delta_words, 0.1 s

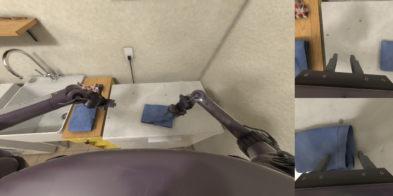R 184 701 316, -23 97 8, 96 24 -13, 80. L -250 596 345, 10 91 41, 99 -5 -13, 36. Base. Head 0 56. Camera 1587, 0 83 56, 100 0 0

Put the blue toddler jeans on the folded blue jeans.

R down 10 near 1 tipright 1 L right 0 B500500500
